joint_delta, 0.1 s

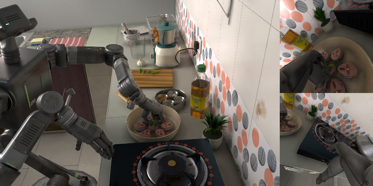R joints 70 59 -40 131 -117 101 -124, 434 -245 984, 0 0 -100, 100 0 0, 96, tips 15 -12 123, 21 106 124, 4 106 125, -13 107 122, -28 104 102. L joints 85 29 -89 95 44 -78 79, 577 95 827, 0 0 -100, -99 -14 0, 0, tips 18 -35 107, 19 -55 108, 7 -44 70, -10 -41 62, -21 -39 57. Torso joints 224. Base. Camera 763 -859 1631, -21 81 -54, 98 20 -7

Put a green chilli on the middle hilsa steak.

L499500500499499501500501t500502500i500499500m500500501r500500500l500500500 B500500500
